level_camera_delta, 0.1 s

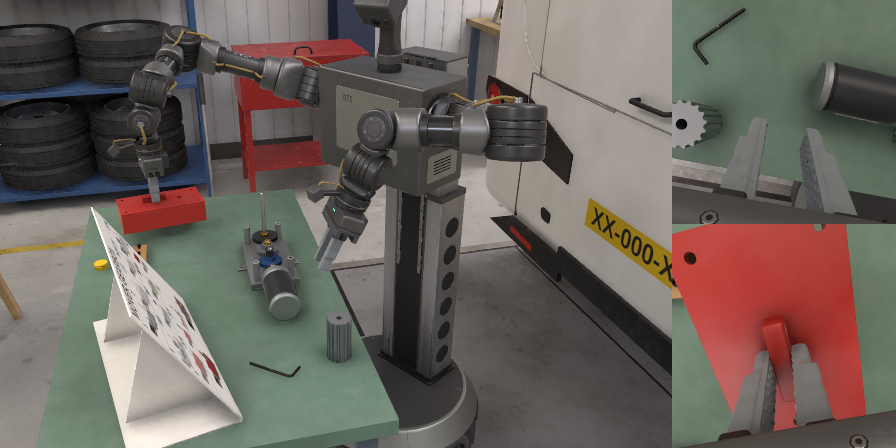R -482 680 1540, -1 100 -1, -41 0 91, 14. L -30 627 1101, -41 90 -10, -24 0 97, 27. Base. Camera 1633, 0 45 90, 100 1 0

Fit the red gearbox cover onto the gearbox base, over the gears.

R538473476501481499486 L501500500500500500500 B500500500
